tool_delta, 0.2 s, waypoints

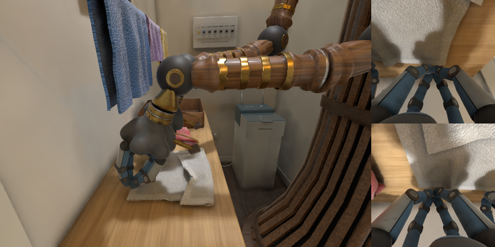R -131 299 546, -45 89 1, -64 -32 -70, 4, tips 0 -12 180, 12 0 180, 0 12 181, -12 0 181. L -147 300 394, -45 89 0, 63 32 -71, 4, tips 0 12 180, 12 0 181, 0 -12 181, -12 0 181. Base. Camera 1202, -1 36 93, 100 3 0

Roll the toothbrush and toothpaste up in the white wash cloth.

R500499500499502500501t500500498i500500498m500500497r500500497 L500500500502501500501t500501498i500500498m500499498r500500498 B500500500
